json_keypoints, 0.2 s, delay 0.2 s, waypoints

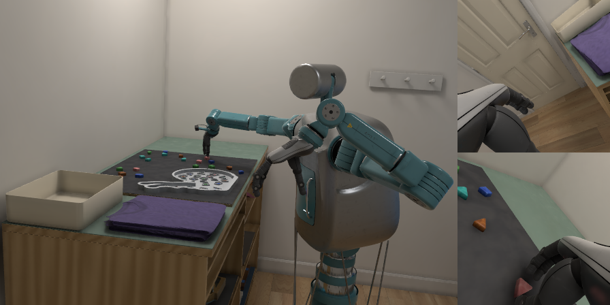R 393 -816 897, 0 0 -100, 0 -100 0, 35, tips 15 22 124, 24 71 125, 6 72 126. L 370 441 1079, 0 0 -100, -100 0 0, 96, tips 15 12 123, 21 -106 124, 4 -106 125. Base. Camera 694 1527 1406, -17 -96 -21, -99 16 5
{"right": {"points": [393.2, -816.2, 1017.1, 393.5, -788.6, 897.2, 393.5, -843.3, 897.1], "thumb": [15.3, 22.1, 124.0], "index": [23.6, 71.4, 125.1], "middle": [6.0, 72.0, 125.8]}, "left": {"points": [370.1, 440.7, 1199.4, 312.0, 440.7, 1079.4, 428.0, 440.8, 1079.3], "thumb": [15.2, 12.0, 123.1], "index": [21.2, -105.7, 124.2], "middle": [4.1, -106.2, 125.3]}, "base": [0.0, 0.0, 0.000]}

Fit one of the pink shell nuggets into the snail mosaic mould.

{"right": {"points": [394.5, -817.2, 998.1, 394.8, -796.0, 877.9, 394.5, -840.1, 878.2], "thumb": [15.3, 26.1, 124.0], "index": [23.6, 65.7, 125.1], "middle": [6.0, 63.8, 125.2]}, "left": {"points": [369.4, 440.9, 1199.5, 311.4, 440.9, 1079.5, 427.4, 440.9, 1079.5]}}
